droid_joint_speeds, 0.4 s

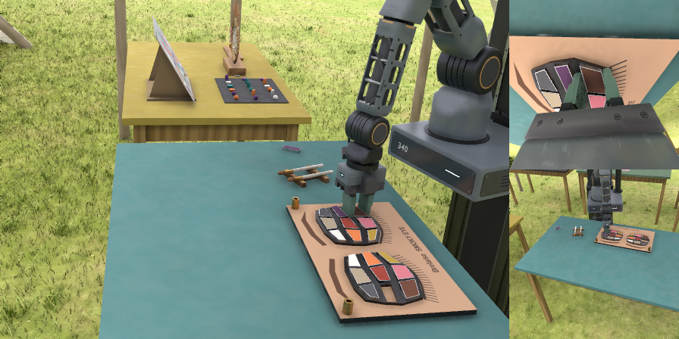R joints -10 38 129 0 13 105, 389 57 831, 1 0 -100, -99 10 -1, 30. Torso joints 551. Base. Camera 1180 1017 1441, -44 -80 -40, -89 46 5

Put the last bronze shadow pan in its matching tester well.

[0.00, 0.01, -0.01, 0.00, 0.02, 0.00, 0.53, 0.000, 0.000, 0.000, 0.000]
